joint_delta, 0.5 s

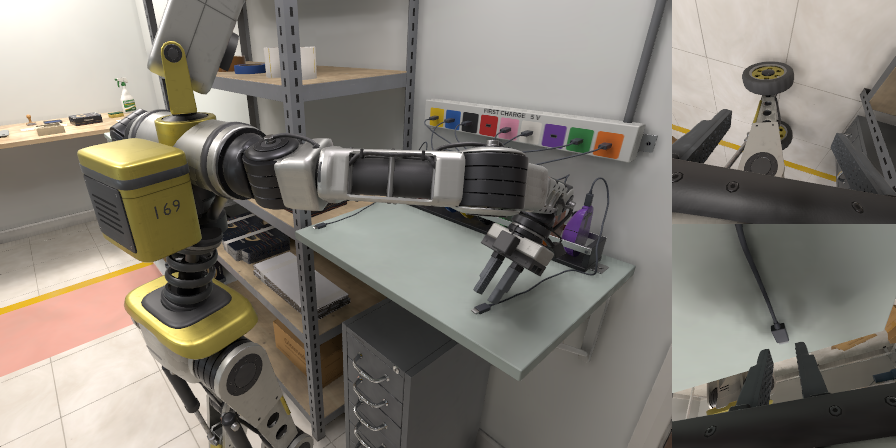R joints 101 72 -124 75 113 -102 -158, 316 -473 960, -53 23 -82, -41 -91 0, 26. L joints 23 40 -108 46 -43 27 -133, 145 336 523, -23 -31 -92, 96 -24 -16, 110. Torso joints 468. Base. Camera -333 -665 1408, 68 59 -43, 64 -77 -3

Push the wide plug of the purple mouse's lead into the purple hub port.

R465489500490504533492500
